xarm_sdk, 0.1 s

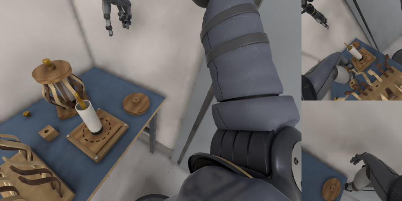R 625 -291 383, 0 0 -100, 34 -94 0, 72, tips 15 3 125, 24 90 126, 7 90 125, -10 40 66, -21 39 59. L 477 167 270, 1 -8 -100, -15 98 -8, 0, tips 14 -38 123, 18 -52 126, 6 -45 63, -10 -41 57, -21 -40 52. Base. Camera 112 -49 569, 53 -42 -73, -62 -79 0
right.set_servo_cartesian([625.1, -291.5, 383.0, 179.7, 0.1, 19.9])
right.set_gripper_position(634)
right.move_thumb(14.6, 3.3, 124.5)
right.move_index(24.1, 89.8, 125.6)
right.move_middle(6.7, 90.1, 125.3)
right.move_ring(-9.8, 40.1, 66.1)
right.move_little(-21.0, 38.5, 59.4)
left.set_servo_cartesian([477.0, 166.6, 270.4, -175.2, 0.1, -171.2])
left.set_gripper_position(0)
left.move_thumb(14.4, -38.1, 123.4)
left.move_index(18.4, -51.7, 125.7)
left.move_middle(6.2, -44.8, 63.0)
left.move_ring(-10.1, -41.4, 56.6)
left.move_little(-21.5, -40.4, 51.6)
base.move(0.0, 0.0, 0.0)

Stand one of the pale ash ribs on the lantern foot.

right.set_servo_cartesian([625.4, -291.7, 382.7, 179.8, 0.1, 19.9])
right.move_thumb(14.6, 3.6, 124.5)
right.move_index(24.1, 90.0, 125.6)
right.move_middle(6.7, 90.3, 125.3)
right.move_ring(-9.8, 40.1, 66.0)
right.move_little(-20.6, 38.4, 58.7)
left.set_servo_cartesian([475.7, 147.3, 268.2, -175.2, 0.1, -184.7])
left.move_thumb(18.3, -54.7, 116.8)
left.move_index(20.1, -33.8, 117.4)
left.move_middle(6.2, -44.9, 63.0)
left.move_ring(-10.0, -43.3, 55.7)
left.move_little(-21.4, -41.4, 50.6)
